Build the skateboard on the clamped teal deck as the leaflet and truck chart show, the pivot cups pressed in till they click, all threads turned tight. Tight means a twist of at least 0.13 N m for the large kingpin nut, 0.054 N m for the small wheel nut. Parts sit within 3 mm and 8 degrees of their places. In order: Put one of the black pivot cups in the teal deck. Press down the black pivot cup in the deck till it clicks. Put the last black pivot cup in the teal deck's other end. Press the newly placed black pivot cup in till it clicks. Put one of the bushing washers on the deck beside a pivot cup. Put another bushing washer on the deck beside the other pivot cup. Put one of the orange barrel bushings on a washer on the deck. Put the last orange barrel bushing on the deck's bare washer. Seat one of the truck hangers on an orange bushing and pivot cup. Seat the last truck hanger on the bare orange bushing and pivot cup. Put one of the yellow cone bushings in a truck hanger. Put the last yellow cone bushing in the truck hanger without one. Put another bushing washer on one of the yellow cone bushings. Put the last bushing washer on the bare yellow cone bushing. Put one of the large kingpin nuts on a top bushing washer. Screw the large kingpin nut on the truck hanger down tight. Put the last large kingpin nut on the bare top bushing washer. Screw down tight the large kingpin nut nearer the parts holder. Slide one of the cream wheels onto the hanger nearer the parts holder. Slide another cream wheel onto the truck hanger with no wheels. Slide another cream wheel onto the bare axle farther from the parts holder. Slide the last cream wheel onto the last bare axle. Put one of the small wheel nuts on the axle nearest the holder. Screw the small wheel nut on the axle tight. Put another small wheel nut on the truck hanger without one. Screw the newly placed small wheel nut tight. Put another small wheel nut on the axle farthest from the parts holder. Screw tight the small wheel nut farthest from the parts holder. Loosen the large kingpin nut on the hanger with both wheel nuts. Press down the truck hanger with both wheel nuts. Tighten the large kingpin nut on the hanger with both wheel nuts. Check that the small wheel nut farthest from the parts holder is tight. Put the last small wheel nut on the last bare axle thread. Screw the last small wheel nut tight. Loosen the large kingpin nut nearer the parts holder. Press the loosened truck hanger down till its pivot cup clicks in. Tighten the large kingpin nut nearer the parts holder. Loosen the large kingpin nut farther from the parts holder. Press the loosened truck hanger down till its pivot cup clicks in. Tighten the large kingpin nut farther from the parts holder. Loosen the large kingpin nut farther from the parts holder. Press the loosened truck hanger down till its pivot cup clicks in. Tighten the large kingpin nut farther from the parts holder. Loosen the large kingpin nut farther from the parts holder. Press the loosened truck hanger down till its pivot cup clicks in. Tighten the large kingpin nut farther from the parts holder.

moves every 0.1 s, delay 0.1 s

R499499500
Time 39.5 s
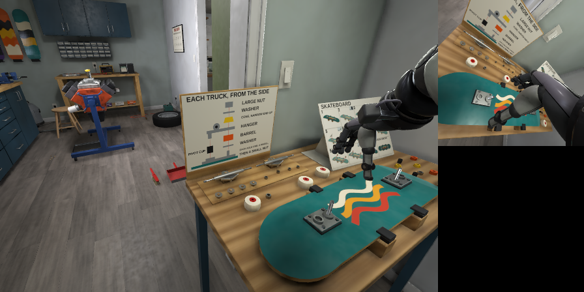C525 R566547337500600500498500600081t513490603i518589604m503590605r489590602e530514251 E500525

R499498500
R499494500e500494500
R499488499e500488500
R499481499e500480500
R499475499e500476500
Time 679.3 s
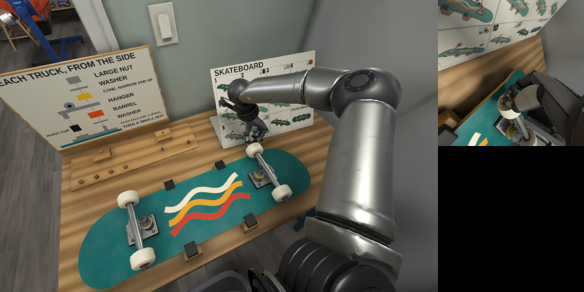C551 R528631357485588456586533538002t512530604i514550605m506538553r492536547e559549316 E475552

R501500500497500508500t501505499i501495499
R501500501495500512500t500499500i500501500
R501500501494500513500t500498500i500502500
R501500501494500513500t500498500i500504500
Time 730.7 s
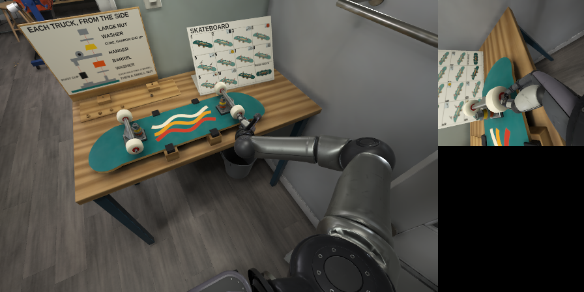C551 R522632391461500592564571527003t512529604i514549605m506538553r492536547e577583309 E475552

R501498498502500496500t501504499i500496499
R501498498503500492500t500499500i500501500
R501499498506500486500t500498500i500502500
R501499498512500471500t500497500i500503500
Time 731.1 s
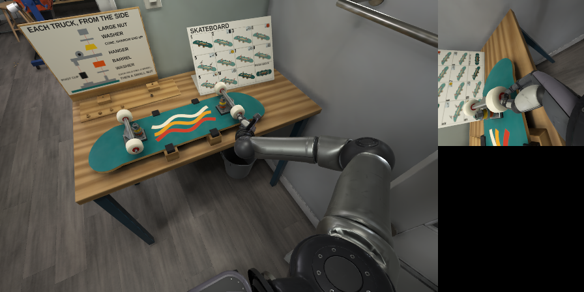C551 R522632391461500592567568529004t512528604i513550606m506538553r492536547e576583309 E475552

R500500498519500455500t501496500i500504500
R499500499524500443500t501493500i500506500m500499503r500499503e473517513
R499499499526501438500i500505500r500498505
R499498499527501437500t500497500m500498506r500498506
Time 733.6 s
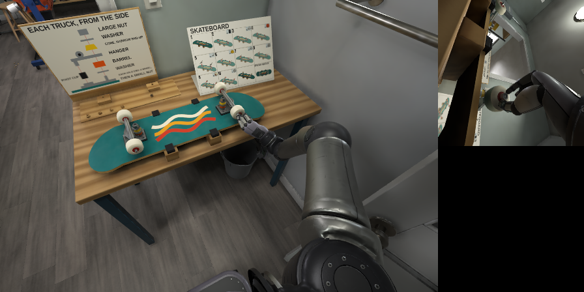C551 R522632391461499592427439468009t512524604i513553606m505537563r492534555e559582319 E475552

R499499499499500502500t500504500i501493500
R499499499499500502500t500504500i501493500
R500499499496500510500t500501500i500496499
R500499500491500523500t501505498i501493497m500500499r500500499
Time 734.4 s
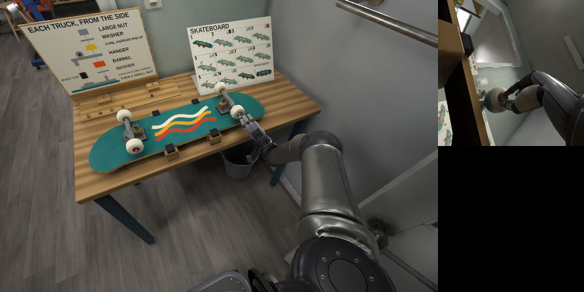C551 R522631391460500592460410482003t511527604i513548606m505537560r492534554e557588319 E475552

R500500499478500553500t503511497r500500498
R500500499478500553500m500500497r500500498e503510496
R500500499478500552500
R500500499478500552500m500500497r500500498
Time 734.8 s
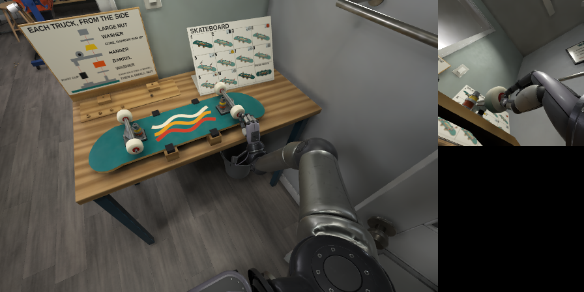C551 R522632392461500592520402508002t512528604i513548606m505537557r492534551e556593317 E475552

R499500499479500552500
R499500499479500552500m500500498r500501498
R499499498479500552500
R499499498478499552500m500501498r500501498
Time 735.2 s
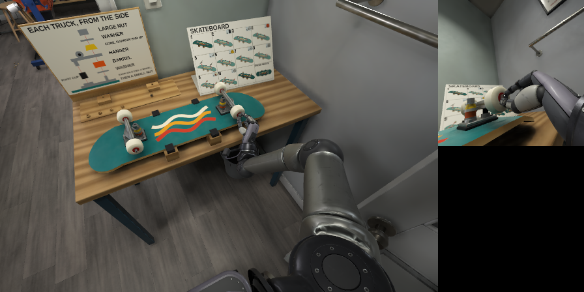C551 R522632392461500592570435529003t513528604i513548606m505537554r492534549e559593316 E475552

R499499498478499552500e521491493
R499499498478499552500
R499499498478500552500
R499499498478500552500r500501499
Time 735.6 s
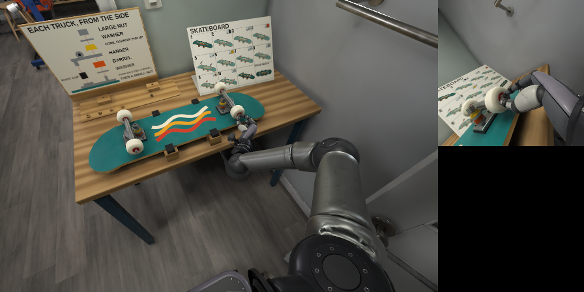C551 R522632391461500592592495539003t513528604i513548606m505538553r492535547e566590314 E475552

R499498498479500552500
R499498498479500552500
R499498498482500543500
R499498498489500527500
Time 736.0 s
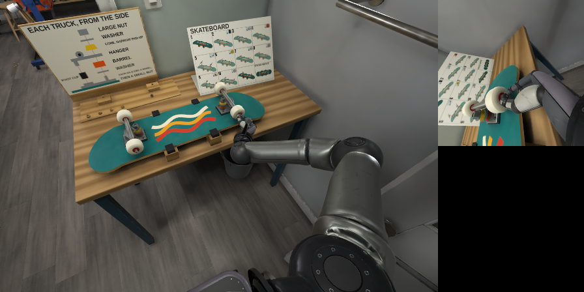C551 R522632391461500592576557532003t512528604i513548606m505538553r492536547e573585311 E475552

hold
hold
R499498498500499500500
hold
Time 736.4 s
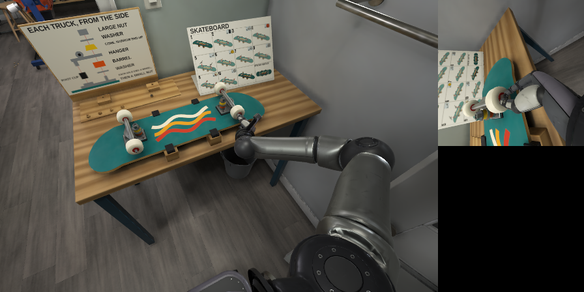C551 R522632391461500592565571528003t512528604i513548606m505538553r492536547e576583309 E475552

hold
hold
hold
R500498498501500499500t501506498i501493497
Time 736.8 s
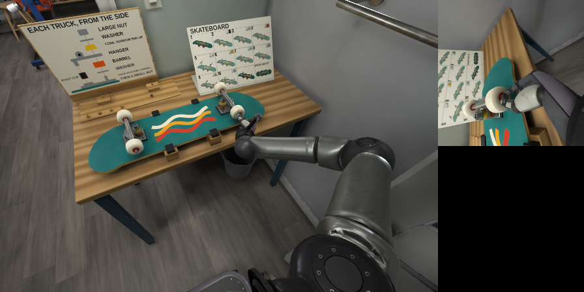C551 R522632391461500592565571528003t512528604i513548606m505538553r492536547e577583309 E475552

R500498498501500497500t500501500i500499500
R500498498503500493500t500498500i500501500
R500498498506500486500t500497500i500502500
R500499498513501471500t501496500i500503499e487511507
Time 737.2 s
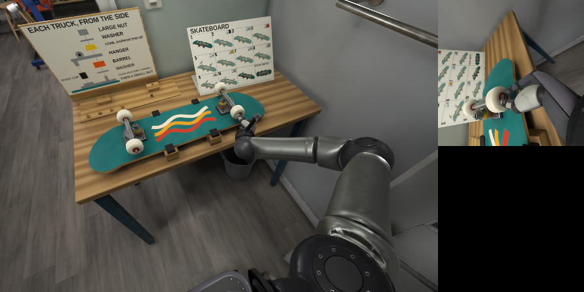C551 R522632391460500592568567529005t512527604i513551607m505538553r492536547e576583309 E475552

R500499499519501455500t500493500i499508499m500500502r500499502
R500500499524501444500t500495500i499509499m500498503r500499504
R500499499526501439500t500497500i499506500m500497505r500500505
R499499499526500438500i500502500m500500504r500500505
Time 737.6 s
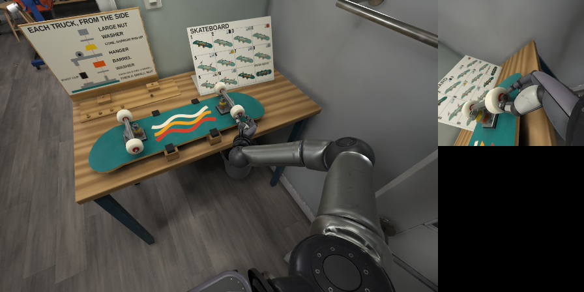C551 R522632391461500592590519539014t512521604i512558605m505537555r492535549e571587313 E475552

R499498499526500438500i500499500m500500505r500499505e476515508
R499498499527500438500m500501504
R499499498527500438500m500500504
R499499498527500438500m500500502r500500501
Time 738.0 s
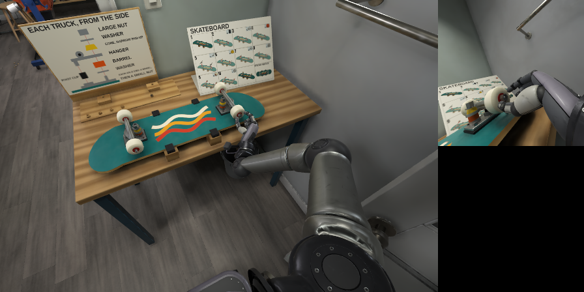C551 R522632391461500592576444533015t512520604i512559605m506536560r492534555e562592316 E475552

R499499499526501438500
R499498499526501438500
R499498499526501438500e498497502
R499498499527500438500
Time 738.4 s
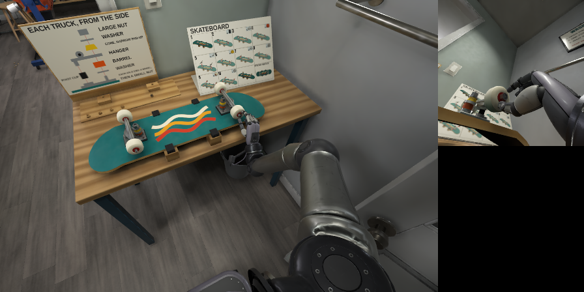C551 R522632391461500592518402508015t512520604i512559605m506536562r492534555e557593317 E475552

R500499499526500438500
R500499499526500438500
R500499499525500441500
R500499499518500457500
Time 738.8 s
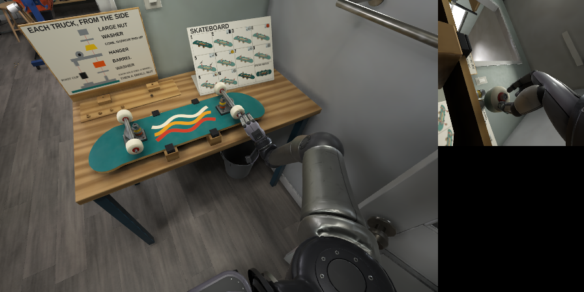C551 R522632391461500592450416478015t512520604i512559605m506536562r492534555e558589318 E475552

hold
hold
hold
hold
